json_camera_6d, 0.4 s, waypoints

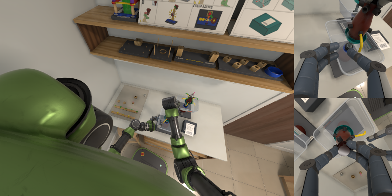R 192 118 791, 0 55 83, -79 51 -34, 15, tips 0 -16 144, 12 16 146, -12 15 146. L 101 191 837, 62 -19 76, 72 51 -46, 16, tips 0 17 145, 12 -16 147, -12 -16 147. Base. Camera 1020, 0 -55 -83
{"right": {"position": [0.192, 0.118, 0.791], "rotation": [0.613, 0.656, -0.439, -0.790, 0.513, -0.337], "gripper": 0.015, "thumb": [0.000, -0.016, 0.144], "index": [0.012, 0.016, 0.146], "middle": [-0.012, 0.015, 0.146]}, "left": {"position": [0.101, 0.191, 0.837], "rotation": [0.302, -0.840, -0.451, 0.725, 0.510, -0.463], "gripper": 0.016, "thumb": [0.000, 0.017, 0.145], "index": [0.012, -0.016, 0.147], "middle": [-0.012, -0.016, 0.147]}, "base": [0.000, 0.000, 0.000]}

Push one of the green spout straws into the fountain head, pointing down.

{"right": {"position": [0.192, 0.117, 0.793], "rotation": [0.846, 0.445, -0.294, -0.534, 0.708, -0.463], "gripper": 0.000, "thumb": [0.000, 0.004, 0.135], "index": [0.012, -0.001, 0.140], "middle": [-0.012, -0.002, 0.140]}, "left": {"position": [0.078, 0.146, 0.893], "rotation": [0.070, -0.993, -0.092, 0.923, 0.100, -0.371], "gripper": 0.016, "thumb": [0.000, 0.017, 0.145], "index": [0.012, -0.016, 0.146], "middle": [-0.012, -0.015, 0.147]}, "base": [0.000, 0.000, 0.000]}
